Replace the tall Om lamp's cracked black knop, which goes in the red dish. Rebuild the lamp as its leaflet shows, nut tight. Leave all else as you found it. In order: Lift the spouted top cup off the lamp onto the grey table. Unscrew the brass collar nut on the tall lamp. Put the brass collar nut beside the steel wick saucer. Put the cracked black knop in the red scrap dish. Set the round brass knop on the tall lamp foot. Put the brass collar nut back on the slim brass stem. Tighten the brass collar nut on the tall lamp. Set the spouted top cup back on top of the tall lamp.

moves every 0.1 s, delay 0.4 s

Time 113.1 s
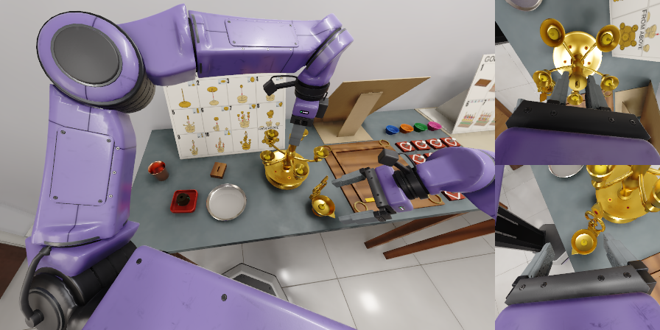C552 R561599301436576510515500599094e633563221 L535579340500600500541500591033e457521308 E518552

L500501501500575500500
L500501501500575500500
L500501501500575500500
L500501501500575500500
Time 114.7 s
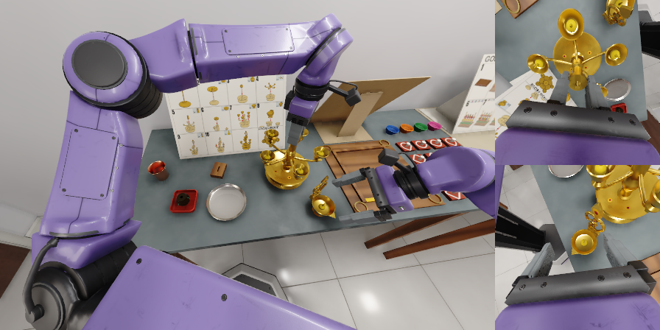C552 R561598301436576510515500599094e633563221 L535579340500600500441500419033e455527314 E518552

L500501500500530500500
hold
hold
hold
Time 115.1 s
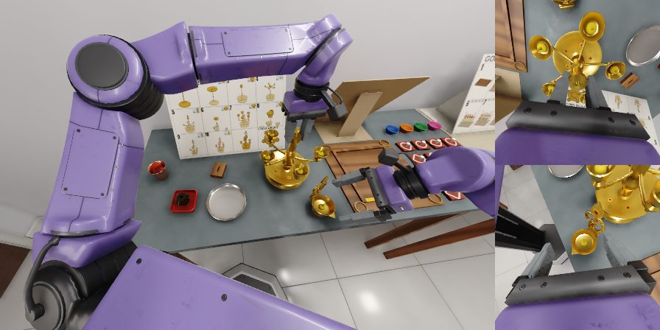C552 R561598301436576510515500599094e633563221 L535579340500600500401500489033e455528314 E518552

hold
hold
L500501500500500500510
hold
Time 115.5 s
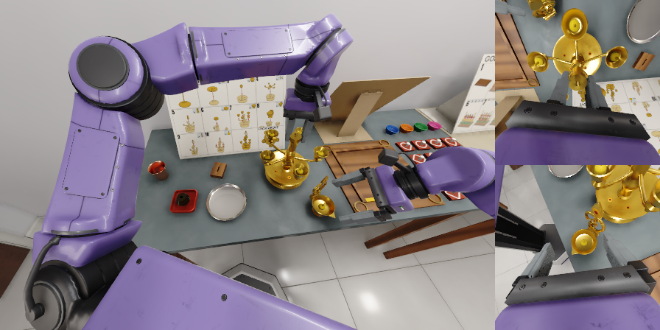C552 R561598301436576510515500599094e633563221 L535579340500600500401500515033e455528315 E518552

L500500500
hold
L500499500500487500500
L500499500500465500500
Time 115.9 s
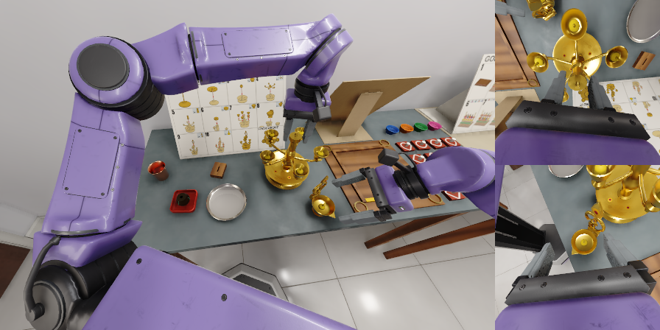C552 R561598301436576510515500599094e633563221 L535579340500600500401500516043e455528315 E518552

L500500500500444500500e500496497
L500500500500432500500
L500500500500427500500
L500500500500425500500
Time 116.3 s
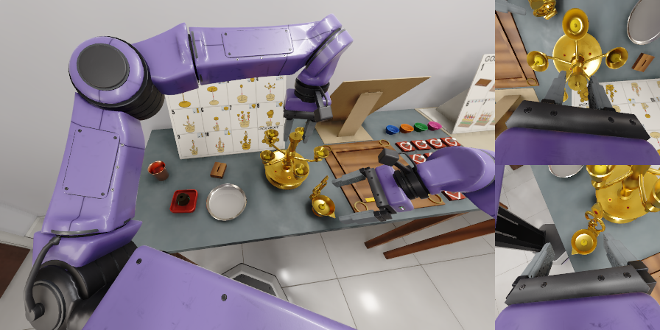C552 R561598301436576510515500599094e633563221 L535579340500600500400500509043e455528315 E518552

L500499500500425500500
L500499500500425500500
L500499500500425500500
L500500500501425500500
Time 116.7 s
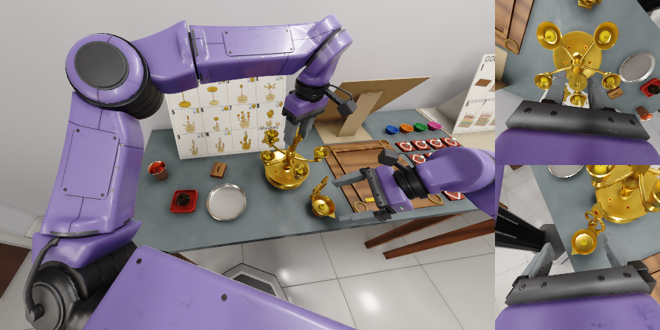C552 R561599301436576510515500599094e633563221 L535579340500600500420500440043e455527314 E518552

L500500500501425500500e500495496
L500500500501424500500
L499500500500424500500
L499500499500425500500
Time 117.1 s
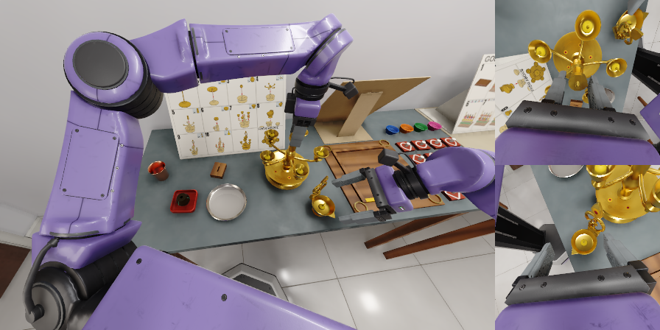C552 R561599301436576510515500599094e633563221 L535579340500600500491499400043e456526313 E518552

L500500500500425500500
L500500500500425500500e502494494
L500500500500425500500
L500499500500425500500
